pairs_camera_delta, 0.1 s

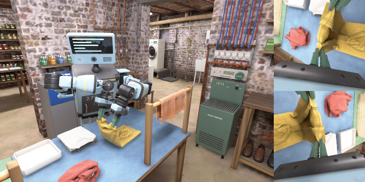R -229 167 988, -21 98 -5, -58 -17 -80, 4. L -131 195 907, -35 93 8, 55 14 82, 7. Base. Camera 1478, 1 -95 -32

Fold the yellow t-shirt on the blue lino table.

R: position x=+2 y=+19 z=+10 rotation rx=-0.4 ry=-0.2 rz=+0.5 grip=-4 | L: position x=+3 y=+17 z=+10 rotation rx=-0.6 ry=-0.6 rz=+0.6 grip=-1 | base forward=+0 left=+0 turn_left=+0.0
